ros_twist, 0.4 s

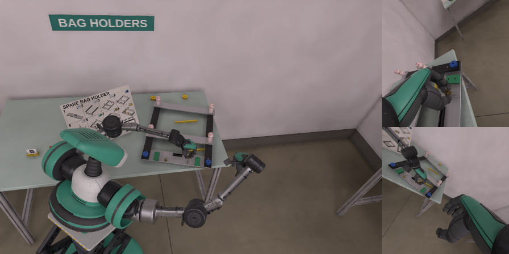R 476 -522 355, 0 1 -100, 83 56 1, 45, tips 15 17 124, 21 76 125, 4 76 125, -13 77 122, -28 79 109. L 595 -215 89, -1 0 -100, -86 50 1, 9, tips 15 -34 124, 23 -57 125, 6 -58 125, -10 -43 56, -22 -42 51. Base. Camera -343 -670 1401, 62 31 -72, 55 -83 11

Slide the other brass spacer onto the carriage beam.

right_twist: {linear: {x: 0.000, y: 0.000, z: 0.000}, angular: {x: 0.00, y: 0.00, z: 0.00}}
right_gripper: {position: 0.045}
right_thumb: {thumb_x: 0.000, thumb_y: 0.000, thumb_z: 0.000}
right_index: {index_x: 0.000, index_y: 0.000, index_z: 0.000}
right_middle: {middle_x: 0.000, middle_y: 0.000, middle_z: 0.000}
right_ring: {ring_x: 0.000, ring_y: 0.000, ring_z: 0.000}
right_little: {little_x: 0.000, little_y: 0.000, little_z: 0.000}
left_twist: {linear: {x: -0.001, y: -0.002, z: -0.034}, angular: {x: 0.00, y: 0.00, z: 0.00}}
left_gripper: {position: 0.000}
left_thumb: {thumb_x: 0.000, thumb_y: 0.000, thumb_z: 0.000}
left_index: {index_x: 0.000, index_y: 0.000, index_z: 0.000}
left_middle: {middle_x: 0.000, middle_y: 0.000, middle_z: 0.000}
left_ring: {ring_x: 0.000, ring_y: 0.000, ring_z: 0.000}
left_little: {little_x: 0.000, little_y: 0.000, little_z: 0.000}
cmd_vel: {linear: {x: 0.000, y: 0.000}, angular: {z: 0.000}}
